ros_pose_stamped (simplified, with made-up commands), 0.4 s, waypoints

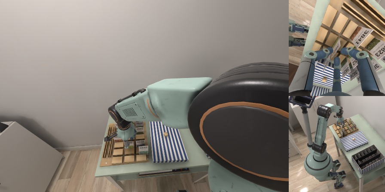R 327 274 83, 0 0 -100, 100 -1 0, 24, tips 0 -20 147, 17 11 146, -17 10 147. Base. Camera 62 203 622, 77 -6 -64, -8 -100 0
pose: {position: {x: 0.3275, y: 0.2739, z: 0.0826}, orientation: {x: 0.709, y: 0.705, z: -0.001, w: 0.002}}
gripper: {position: 0.0240}
thumb: {thumb_x: 0.0000, thumb_y: -0.0201, thumb_z: 0.1468}
index: {index_x: 0.0170, index_y: 0.0105, index_z: 0.1460}
middle: {middle_x: -0.0173, middle_y: 0.0099, middle_z: 0.1467}
base: {forward: 0.0000, left: 0.0000, turn_left: 0.000}

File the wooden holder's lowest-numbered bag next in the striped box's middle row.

pose: {position: {x: 0.3275, y: 0.2739, z: 0.0746}, orientation: {x: 0.709, y: 0.705, z: 0.001, w: 0.001}}
gripper: {position: 0.0249}
thumb: {thumb_x: 0.0000, thumb_y: -0.0206, thumb_z: 0.1465}
index: {index_x: 0.0170, index_y: 0.0104, index_z: 0.1460}
middle: {middle_x: -0.0175, middle_y: 0.0099, middle_z: 0.1467}
base: {forward: 0.0004, left: 0.0002, turn_left: 0.000}
